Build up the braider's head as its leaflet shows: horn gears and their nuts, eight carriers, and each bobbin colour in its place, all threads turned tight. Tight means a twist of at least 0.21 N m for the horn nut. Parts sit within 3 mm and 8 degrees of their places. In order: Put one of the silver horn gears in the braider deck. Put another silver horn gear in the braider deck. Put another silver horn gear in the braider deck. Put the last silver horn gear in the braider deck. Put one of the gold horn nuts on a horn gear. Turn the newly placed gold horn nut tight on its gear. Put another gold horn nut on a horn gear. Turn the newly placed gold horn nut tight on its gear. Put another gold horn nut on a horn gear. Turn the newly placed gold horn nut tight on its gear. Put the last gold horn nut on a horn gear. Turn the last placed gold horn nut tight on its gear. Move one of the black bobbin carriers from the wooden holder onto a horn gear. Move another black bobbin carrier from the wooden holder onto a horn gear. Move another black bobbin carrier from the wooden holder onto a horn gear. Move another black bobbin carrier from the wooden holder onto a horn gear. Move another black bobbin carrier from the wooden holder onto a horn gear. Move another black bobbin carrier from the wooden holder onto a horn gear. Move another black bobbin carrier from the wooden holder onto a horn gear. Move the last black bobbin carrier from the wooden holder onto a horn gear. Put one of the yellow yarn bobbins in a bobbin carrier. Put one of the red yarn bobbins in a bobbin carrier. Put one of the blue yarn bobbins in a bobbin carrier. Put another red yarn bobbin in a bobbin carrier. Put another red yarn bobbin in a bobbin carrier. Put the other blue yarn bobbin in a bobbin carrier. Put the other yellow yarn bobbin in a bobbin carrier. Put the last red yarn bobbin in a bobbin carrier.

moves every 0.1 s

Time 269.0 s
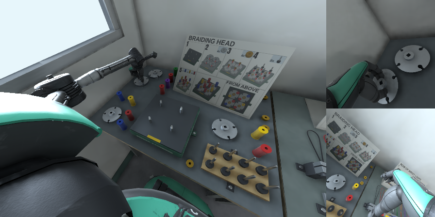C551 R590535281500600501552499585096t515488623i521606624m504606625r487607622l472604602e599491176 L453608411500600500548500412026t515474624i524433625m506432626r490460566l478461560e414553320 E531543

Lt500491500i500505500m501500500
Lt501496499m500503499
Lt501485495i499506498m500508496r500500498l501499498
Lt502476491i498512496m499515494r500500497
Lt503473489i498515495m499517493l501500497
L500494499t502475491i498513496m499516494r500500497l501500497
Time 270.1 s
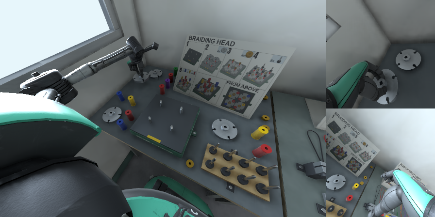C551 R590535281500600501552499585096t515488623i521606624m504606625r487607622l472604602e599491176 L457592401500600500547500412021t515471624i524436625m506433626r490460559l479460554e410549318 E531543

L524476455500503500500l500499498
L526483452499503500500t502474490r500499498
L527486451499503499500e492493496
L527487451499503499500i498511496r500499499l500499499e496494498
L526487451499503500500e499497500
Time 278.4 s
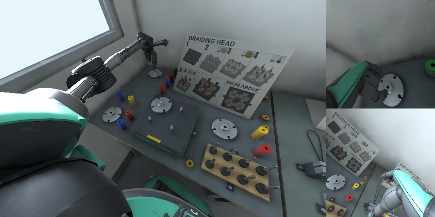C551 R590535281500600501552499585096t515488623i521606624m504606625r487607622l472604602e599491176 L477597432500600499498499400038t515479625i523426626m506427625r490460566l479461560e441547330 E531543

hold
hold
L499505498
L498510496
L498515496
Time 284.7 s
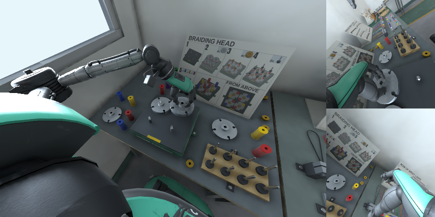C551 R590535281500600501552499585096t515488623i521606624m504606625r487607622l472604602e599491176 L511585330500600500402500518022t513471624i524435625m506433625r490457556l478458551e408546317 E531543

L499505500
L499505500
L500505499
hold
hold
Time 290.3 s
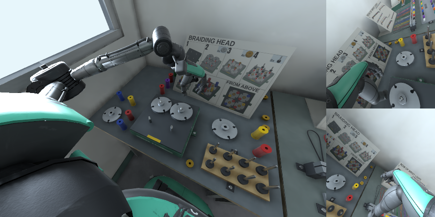C551 R590535281500600501552499585096t515488623i521606624m504606625r487607622l472604602e599491176 L522576336500600500403500477040t515481624i524426625m507426625r490460566l479461560e416546323 E531543

B499498507
B497494519
B494489534
B491484547
B489481559
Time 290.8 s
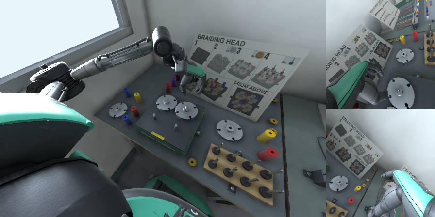C551 R590535281500600501552499585096t515488623i521606624m504606625r487607622l472604602e599491176 L522576336500600500403500477040t515481624i524426625m507426625r490460566l479461560e417546322 E531543

B487478568
B487476575
B486473580
B486473581
B486474579
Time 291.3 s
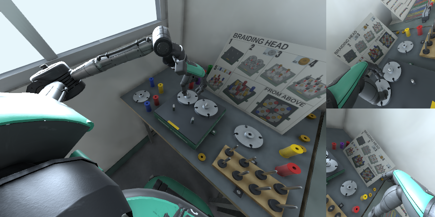C551 R590535281500600501552499585096t515488623i521606624m504606625r487607622l472604602e599491176 L522576336500600500403500477040t515481624i524426625m507426625r490460566l479461560e416546322 E531543

B487476574
B488478567
B490482557
B492486545
B494490531
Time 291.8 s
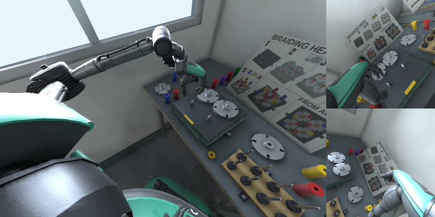C551 R590535281500600501552499585096t515488623i521606624m504606625r487607622l472604602e599491177 L522576336500600500403500477040t515481624i524426625m507426625r490460566l479461560e416546323 E531543

B497495516
hold
hold
hold
hold
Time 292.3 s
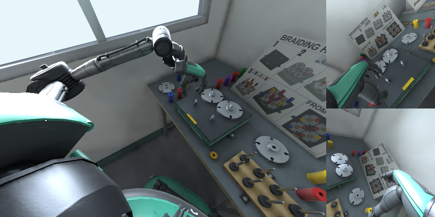C551 R590535281500600501552499585096t515488623i521606624m504606625r487607622l472604602e599491176 L522576336500600500403500477040t515481624i524426625m507426625r490460566l479461560e416546322 E531543

hold
E496499
E476494
E445487
E414480
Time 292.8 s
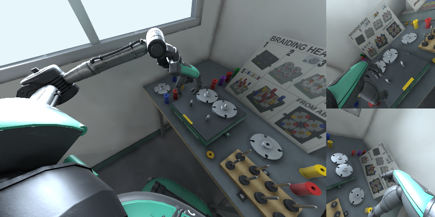C550 R588535284500600501549499587096t515488623i521606624m504606625r487607622l472604602e601491180 L518576337500600500404500473040t515481624i524426625m507426625r490460566l479461560e413546319 E529543

E397476
E402477
E428483
hold
hold
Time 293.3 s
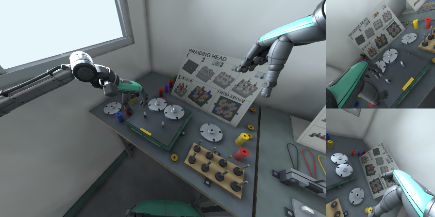C545 R556537318500600501505499600096t515488623i521606624m504606625r487607622l472604602e614493230 L469578333500600500426500433040t515481624i524426625m507426625r490460566l479461560e383548271 E502536

hold
hold
hold
hold
R510494497500502500500 L512502499i500501500m500501500
R522488494500505500500 L526505498500501500500t500497500
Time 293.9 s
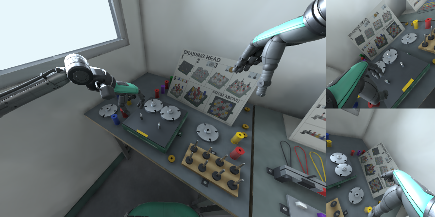C545 R556535318500600501505499600096t515488623i521606624m504606625r487607622l472604602e615494232 L470578332500600500427500431039t515481624i524426625m507426625r490460566l479461560e383548269 E501536

R535481492500509500500 L542508497500502500500t501493499i499503499m499503499r500500498l500499498
R543478490500513500500 L550509497500503500500t500499500i500501500m500501500r500500499l500499500
R545478489499514499500 L554510497500503500500i500499500m500499500r500500501
R542482489499513499500 L554511497501503500500r500500501l500500501
R532493492499509499500 L553511497501504500500e538508528
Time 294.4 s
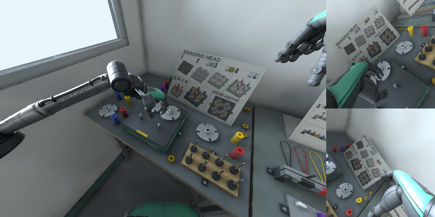C545 R576526313499600500525500597096t515488623i521606624m504606625r487607622l472604602e620504225 L495584331500600500424500435037t515479624i524427625m507427625r490460566l479460560e398554284 E501536

R521502495500506499500 L553510497501504500500e539506526
R511505498 L554509498500504500500e541506523
L554510497500504499500e543507520
L553510497501504499500
L553511497501504499500
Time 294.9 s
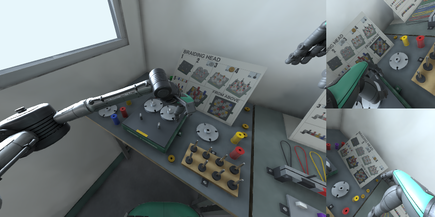C545 R580528312500600500528500596096t515488623i521606624m504606625r487607622l472604602e622509224 L519588330499600499420499440038t515479624i524426625m507426625r490460566l478460560e419557295 E501536

L553510497501504499500
L553511497501503499500
L551514497501503500500
L547516498e543501502
L536518498500502499500
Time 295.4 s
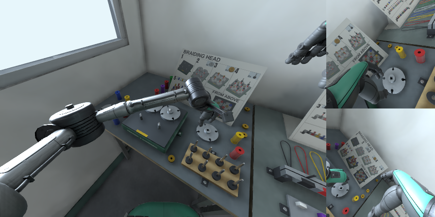C545 R580527312500600500528500596096t515488623i521606624m504606625r487607622l472604602e622509224 L547596328499600500416499445038t515479624i524426625m507426625r490460566l478460560e443559298 E501536

L523517499
L510512500
hold
hold
hold
hold
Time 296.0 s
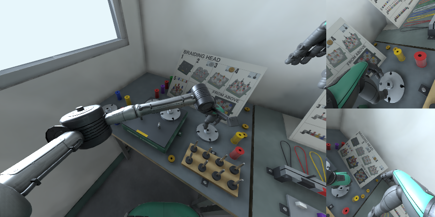C545 R580528312500600500528500596096t515488623i521606624m504606625r487607622l472604602e622509224 L551600328500600500416500446038t515479624i524426625m507426625r490460566l478460560e448561298 E501536

hold
hold
hold
L499499500
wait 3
L503502498
L505506496
L504512496
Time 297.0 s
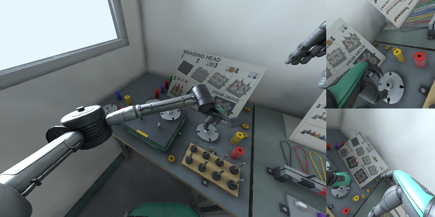C545 R580528312500600500528500596096t515488623i521606624m504606625r487607622l472604602e622509224 L552600328500600500416500446038t515479624i524426625m507426625r490460566l478460560e449561297 E501536

L501517498
L500519499
L499519500
L500513500
L500508500
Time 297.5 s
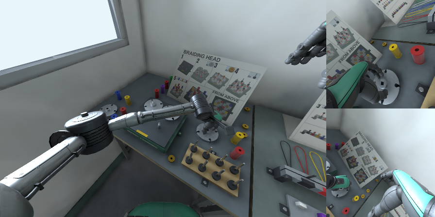C545 R580528312500600500528500596096t515488623i521606624m504606625r487607622l472604602e622509224 L552609327500600500416500446038t515479624i524426625m507426625r490460566l478460560e449565296 E501536

hold
hold
hold
Lt500495500i500505500m500505500
Lt500489500i500510500m500511500
Lt500489500i500511500m500511500
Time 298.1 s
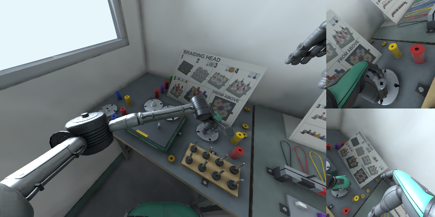C545 R580528312500600500528500596096t515488623i521606624m504606625r487607622l472604602e622509224 L552610327500600500416500446029t515475624i524431625m507431625r490460566l478460560e449565296 E501536

Lt500499500i499500500m499500500
Lt501490497i499500499m499502498r500500498l500500498
Lt502479492i499506497m499507495r500500497
Lt503473490i499511496m500511495l501500497
Lr500500497
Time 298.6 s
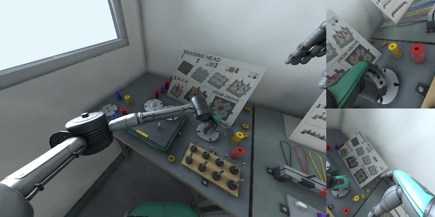C545 R580528312500600500528500596096t515488623i521606624m504606625r487607622l472604602e622509224 L552610327500600500416500446022t516471623i524434624m506433624r490460563l478460558e449565295 E501536

L499492500t502475491i498513496m500514495r500500497l501499498
L497479500500499500500l501500498
L489466500501498500500r500500497l500500498
L476457499500496500500l500500498e478483508
L461460498500495500500e466484506
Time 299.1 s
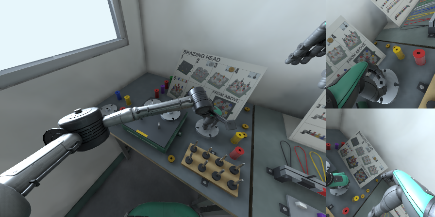C545 R580528312500600500528500596096t515488623i521606624m504606625r487607622l472604602e622509224 L548599327500600500418500443022t516471624i523434624m506433624r490460560l479460554e444561297 E501536

L451466499500494500500r500499497l500499498e458488502
L446475499499493501500e453493497
L444480499499493501500e452494493
L443483498499493501500i499512497r500499499l500499498e451493489
L442485498499493501500
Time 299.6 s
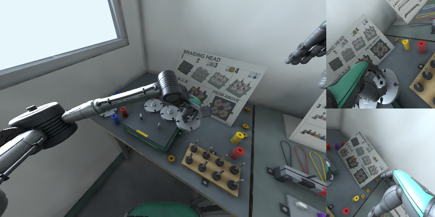C545 R580528312500600500528500596096t515488623i521606624m504606625r487607622l472604602e622509224 L522586327500600501425501434022t516471624i523434624m506433624r490459557l478459552e421557295 E501536

L442486498499494500500
L443489498499494500500r499499499
L450495499500495501500
L462503499500497501500
L477506499
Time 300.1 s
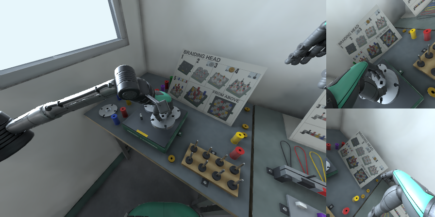C545 R580528312500600500528500596096t515488623i521606624m504606625r487607622l472604602e622509224 L496583326500600501431501428022t515471624i524434625m506433624r490458556l478458551e400555285 E501536

L490504499
L497500500
hold
hold
L500501500
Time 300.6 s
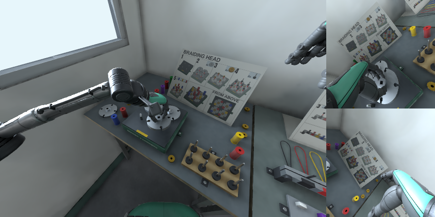C545 R580528312500600500528500596096t515488623i521606624m504606625r487607622l472604602e622509224 L494584326500600501431500428022t515471624i524434625m506433624r490458556l478458551e398556283 E501536

L501503500499499500500
L501505499
L500505499
L499506500
L500506500
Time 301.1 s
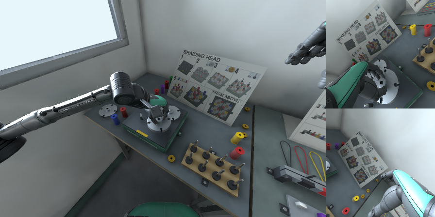C545 R580528312500600500528500596096t515488623i521606624m504606625r487607622l472604602e622509224 L494587326500600500432500427022t515471624i524434625m506433624r490458556l478458551e398557283 E501536

L500506499
L500505499
hold
hold
hold
L500501500i498513496m500513495r500499500
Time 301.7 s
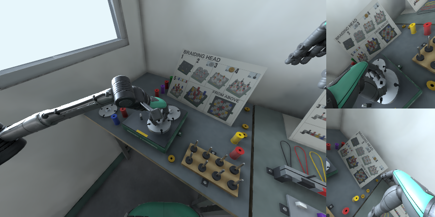C545 R580528312500600500528500596096t515488623i521606624m504606625r487607622l472604602e622509224 L494589326500600500432500427022t515471624i524434625m506433624r490458556l478458551e398558282 E501536

L500503500
L500504499
L500504499
L500505499
L500505500
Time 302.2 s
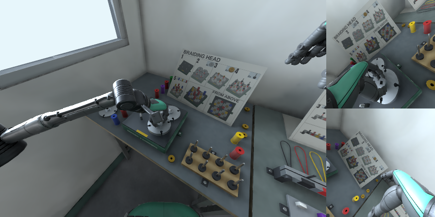C545 R580528312500600500528500596096t515488623i521606624m504606625r487607622l472604602e622509224 L494592326500600500432500427022t515471624i524435625m507433625r490457556l478458551e397559282 E501536

L500503500
hold
hold
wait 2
L500505500
L500511500
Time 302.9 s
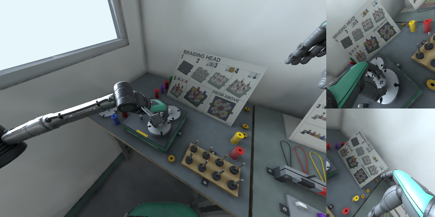C545 R580528312500600500528500596096t515488623i521606624m504606625r487607622l472604602e622509224 L494595326500600500432500427022t515471624i524435625m507433624r490457556l478458551e397559281 E501536

L500512499
L500507499
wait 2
L500501500t502480494i498510497m499510497
Lt501493498i499503499m500503499
Lt500501500i500499500m500499500
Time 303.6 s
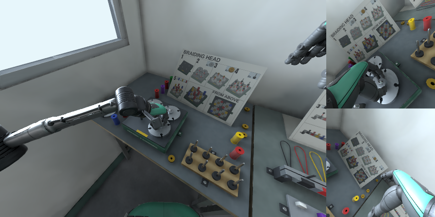C545 R580528312500600500528500596096t515488623i521606624m504606625r487607622l472604602e622509225 L494597326500600500432500427024t515472624i524434625m506433625r490457556l478458551e397561281 E501536

Lt500501500i500499500
R500500500 Lt500501500i500498500m500498500
Lt500502500i500498500m500498500
Lt500507500i500494500m500494500r500501501l500501501
Lt500508500i500493500m500493500r500500503
Lt500508501i500492501m500493501r500501504l501502505
Li500494501m500495501r500503504l501501504
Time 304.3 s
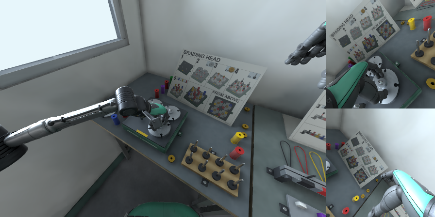C545 R580528312500600500528500596096t515488623i521606624m504606625r487607622l472604602e622509224 L494597326500600500432500427039t515480624i524427625m506425625r490458558l478460552e397561281 E501536

L500498500i500495501r500502506l501502504
L500489500t500498500i500499500m500499500r500501506l501501505e499492503
L498477501t500492499i500504500m500503500r500500504l500500503
L489471506501499500500t501487498i499507499m500506499r500499499l500499500
L478473511t500499500i500502500m500502500r500500501l500500501
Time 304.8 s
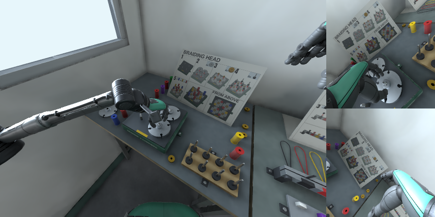C545 R580528312500600500528500596096t515488623i521606624m504606625r487607622l472604602e622509224 L493592326500600500432500427038t515478624i524426625m506425625r490460565l479461558e396557281 E501536

L464482518500498500500m500501500
L455490523499498500500t499506501
L450497526499497500500
L449500526500497500500
L449502525500497500500t500501500
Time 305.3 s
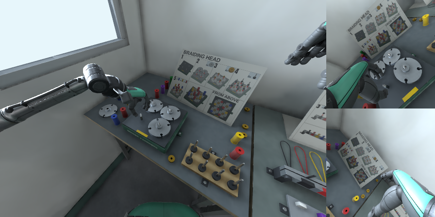C545 R580528312500600500528500596096t515488623i521606624m504606625r487607622l472604602e622510224 L471585338500600500435500424037t515479624i524427625m506427625r490460566l479461559e386552272 E501536

L449502525500497500500
L449503526500497500500
L449503526500497501500
L450503526501497500500e493493491
L450503525501497500500e494493493
